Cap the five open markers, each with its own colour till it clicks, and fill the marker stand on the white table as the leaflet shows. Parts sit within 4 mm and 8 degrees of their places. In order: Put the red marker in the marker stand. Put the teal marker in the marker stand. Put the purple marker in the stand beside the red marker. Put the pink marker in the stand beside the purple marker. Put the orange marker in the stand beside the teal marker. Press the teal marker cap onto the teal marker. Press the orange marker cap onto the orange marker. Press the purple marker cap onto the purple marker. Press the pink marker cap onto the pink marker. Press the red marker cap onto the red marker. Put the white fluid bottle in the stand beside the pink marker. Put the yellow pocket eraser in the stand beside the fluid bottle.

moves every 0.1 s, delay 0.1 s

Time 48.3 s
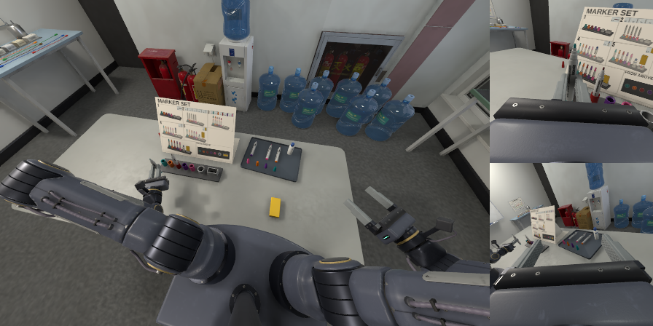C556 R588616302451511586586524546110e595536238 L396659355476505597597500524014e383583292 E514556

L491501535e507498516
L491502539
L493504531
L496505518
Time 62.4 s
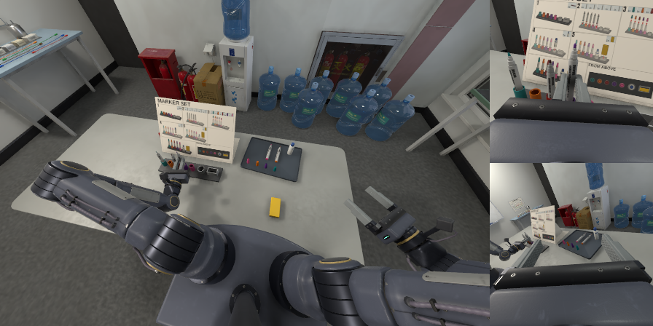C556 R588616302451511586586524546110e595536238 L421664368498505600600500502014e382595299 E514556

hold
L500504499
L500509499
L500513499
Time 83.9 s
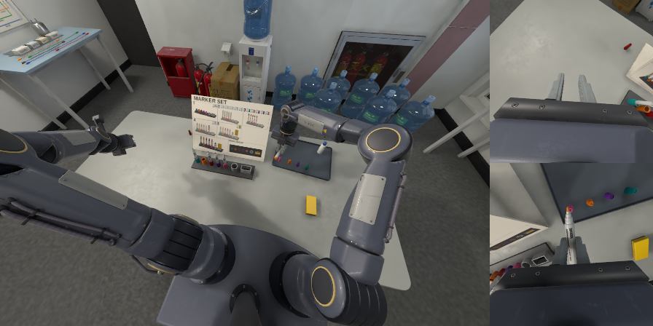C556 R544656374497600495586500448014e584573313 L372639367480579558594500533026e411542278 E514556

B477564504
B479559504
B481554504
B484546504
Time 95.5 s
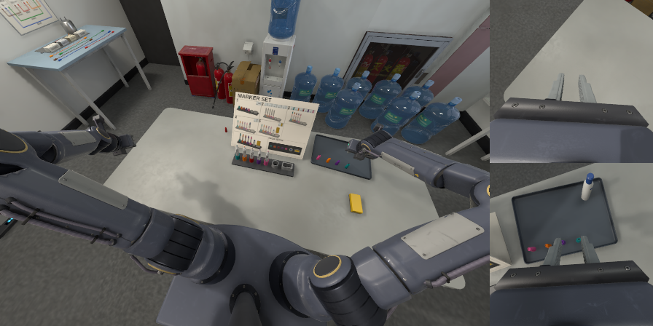C556 R633653372529584547588497452035e623569274 L372639367480579558594500533026e410542279 E514556

R510493499
R503497499501500500500
R500499499
hold
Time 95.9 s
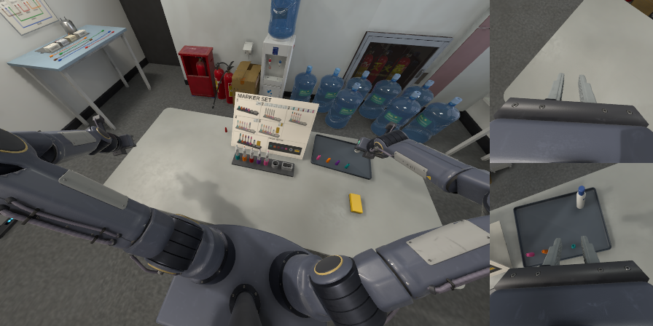C556 R639650372527582550588500452035e624569271 L372639367480579558594500533026e410542279 E514556

hold
hold
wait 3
R499512499
R499526499
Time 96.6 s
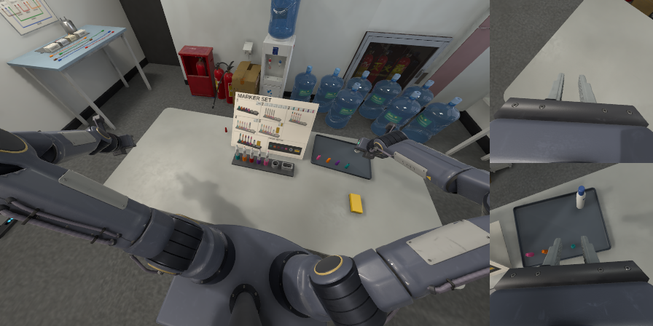C556 R639650372527582551588500452035e624569271 L372639367480579558594500533026e410542279 E514556

R500540499
R500544500
R500540499
R500528499
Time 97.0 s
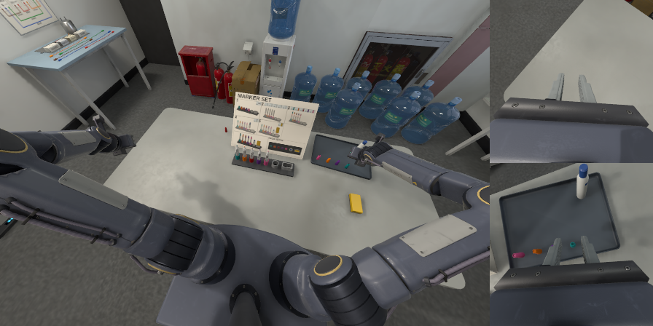C556 R638667372527582550588500452035e626576275 L372639367480579558594500533026e410542279 E514556

R500514499
hold
hold
hold
hold
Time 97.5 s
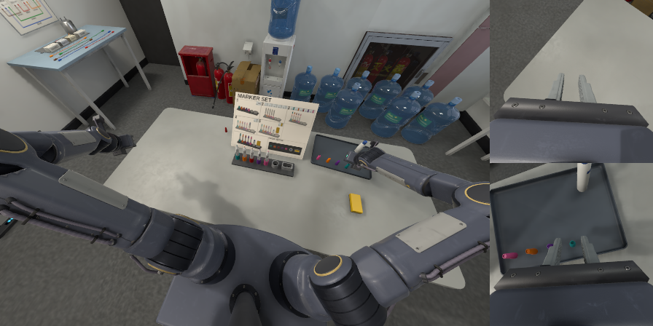C556 R638673372527582550588500452035e626580278 L372639367480579558594500533026e410542279 E514556

R501506499
R501513500
R501519501
R501520502
R502519502
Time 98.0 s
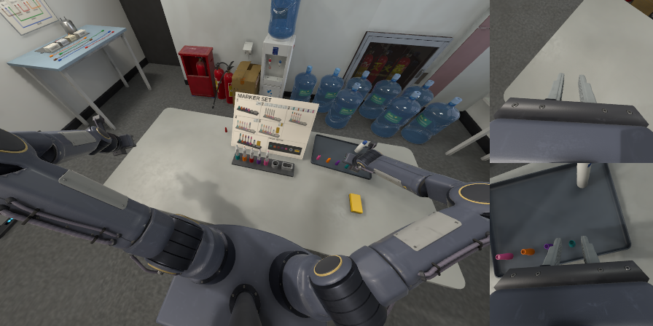C556 R639678372527582550588500452035e627583279 L372639367480579558594500533026e410542279 E514556

R501514501
R500508500
hold
hold
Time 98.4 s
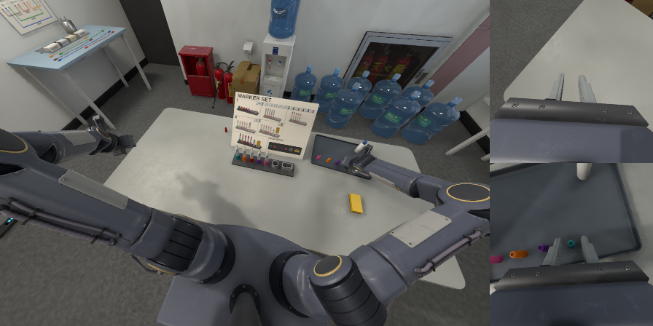C556 R639684373527582550588500452035e627588281 L372639367480579558594500533026e410542279 E514556

R500499499500500500465
hold
hold
hold
hold
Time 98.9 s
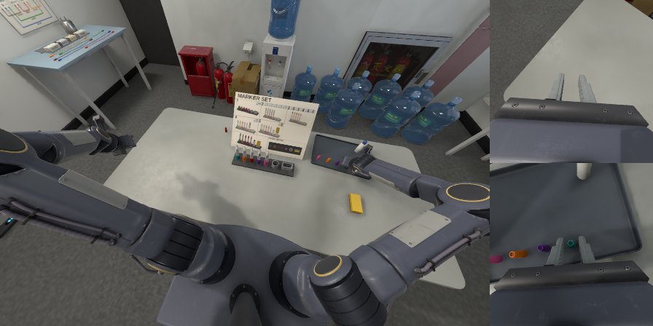C556 R639684373527582550588500452019e627588281 L372639367480579558594500533026e410542279 E514556

hold
hold
hold
R500488499
R498475499
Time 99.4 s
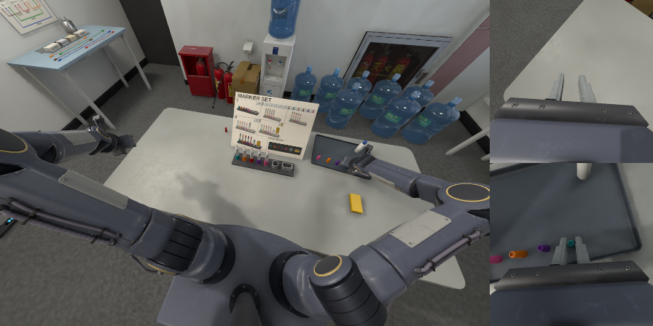C556 R639684373527582550588500452014e627588281 L372639367480579558594500533026e410542279 E514556

R492463496500499500500
R483458491500498500500
R470465485500497500500
R460476480500496500500
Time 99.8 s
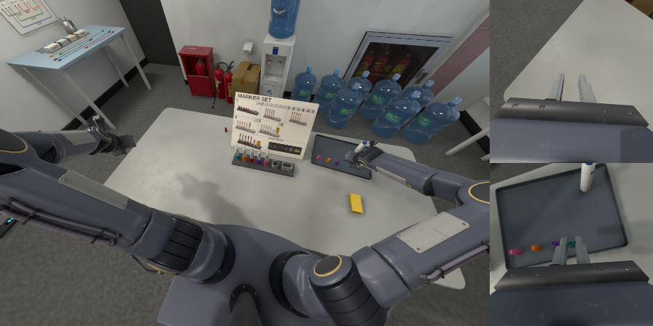C556 R635669370527582551589500454014e625577277 L372639367480579558594500533026e410542279 E514556

R454486478500496500500e492478489
R453491477500496500500e494484491
R451494478500496501500
R451493480499495501500
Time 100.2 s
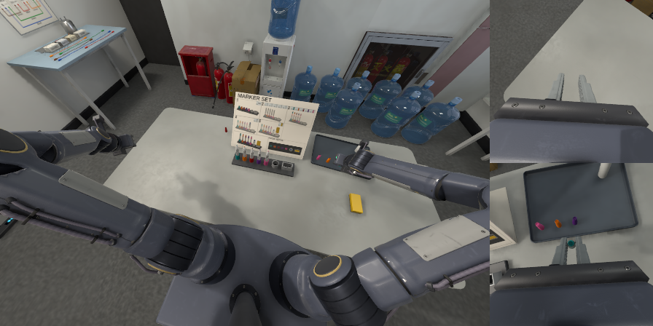C556 R615663361524581553591500460014e622567272 L372639367480579558594500533026e410542279 E514556

R449494484499495500500
R447493489500495500500
R447494494500495500500
R446494498500495500500e490502520
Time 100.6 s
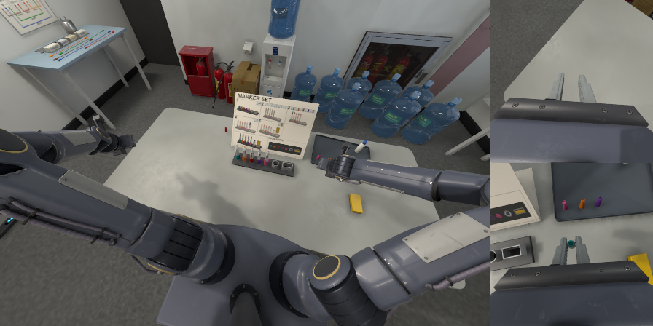C556 R594660355520582554594500466014e618563274 L372639367480579558594500533026e410542279 E514556

R446494502500495500500e489505525
R446494507500495501500
R447494511500495501500
R448495513500495500500
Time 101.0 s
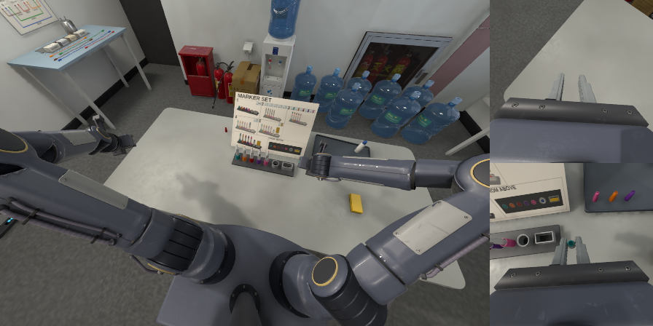C556 R571658357515582555596500473014e613564284 L372639367480579558594500533026e410542279 E514556

R449495513500495500500
R449495513500495500500e475510532
R449494513500495500500e475511530
R449494513500496500500
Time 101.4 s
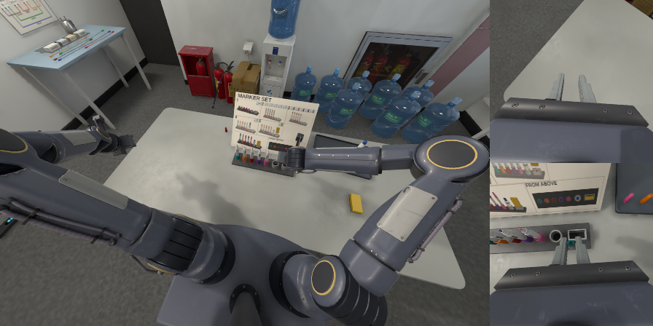C556 R549656363512582556598500480014e603567297 L372639367480579558594500533026e411542279 E514556

R448495514501496500500
R448495514501495501500
R448495514500495501500
R449494513500495500500
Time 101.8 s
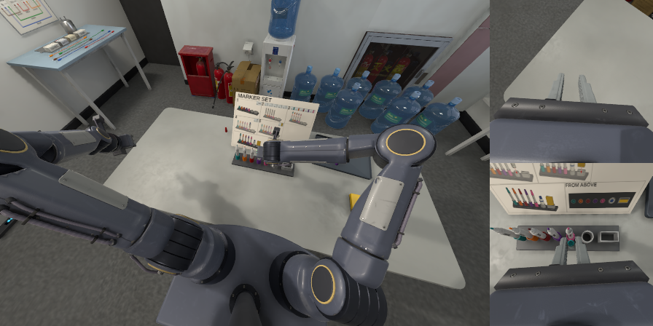C556 R527654369508582557599500486014e589570309 L372639367480579558594500533026e411542279 E514556

R450494513501495500500e464512519
R448494513501495500500
R451495513500496501500
R452494512500496501500
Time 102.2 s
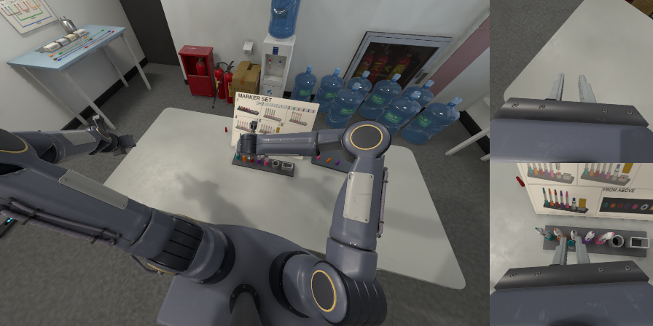C556 R505652374504582557600499493014e574574316 L372639367480579558594500533026e411542279 E514556

R463495510501496500500
R474496506501497500500
R487498503
hold
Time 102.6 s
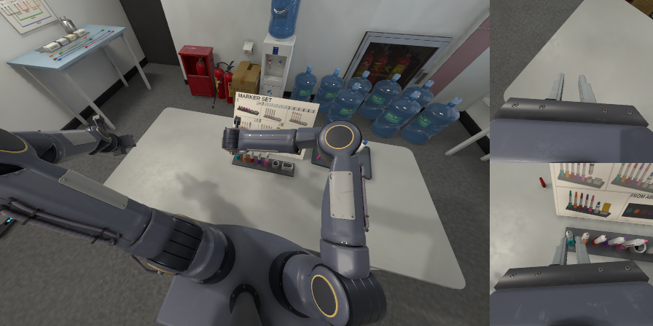C556 R491651378502582557600500497014e561577320 L373639367480579558594500533026e411542278 E514556

hold
hold
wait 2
R502498499
hold
